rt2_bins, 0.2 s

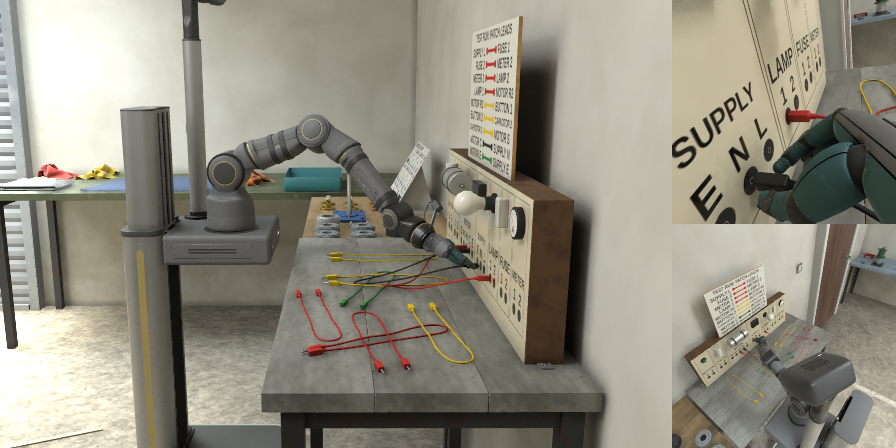R 663 -289 79, 84 -2 -54, -3 -100 0, 7, tips 11 25 104, 13 56 105, 5 34 56. Base. Camera 358 -1824 499, -1 98 -21, 100 0 0

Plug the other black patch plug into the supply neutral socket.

0 120 128 126 128 127 123 225 129 128 128 128 128 128 129 129 130 128 128 128
